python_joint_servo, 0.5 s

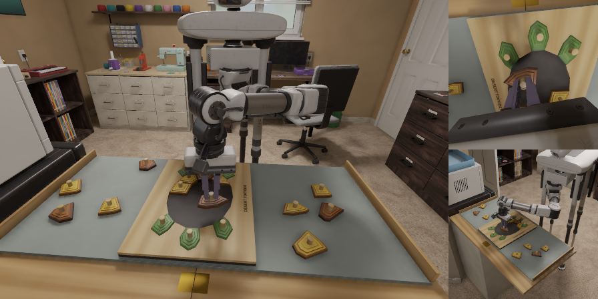R joints -33 98 82 99 80 97 117, 725 -155 94, -1 0 -100, -8 -100 0, 13. Torso joints 511. Base. Camera 1147 -193 449, -86 14 -48, 16 99 1
arm.servo_j([-0.567, 1.718, 1.428, 1.727, 1.398, 1.692, 2.040])
arm.gripper.move(0.013)
torso.move(0.511)
base.move(0.000, 0.000, 0.000)

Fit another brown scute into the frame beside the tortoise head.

arm.servo_j([-0.442, 1.691, 1.462, 1.616, 1.442, 1.674, 2.288])
arm.gripper.move(0.000)
